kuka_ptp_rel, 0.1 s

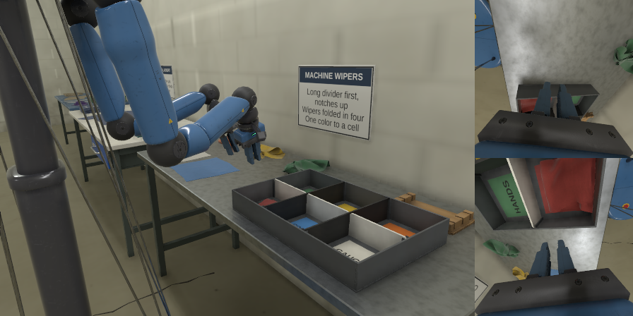R joints -19 8 103 6 -92 -71, 513 -38 173, 27 21 -94, -96 0 -27, 18. L joints -11 5 106 8 -93 -78, 511 98 171, 27 -20 -94, 96 0 27, 17. Torso joints 816. Base. Camera -112 -970 512, 49 82 -29, 85 -53 -5

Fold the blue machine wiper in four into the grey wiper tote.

R: PTP_REL {A1 0.05, A2 -0.03, A3 0.03, A4 0.03, A5 0.00, A6 -0.04}
L: PTP_REL {A1 -0.06, A2 0.01, A3 0.00, A4 -0.04, A5 -0.01, A6 0.05}
SET_base({forward 12.6, left 23.3, turn_left 0.00})
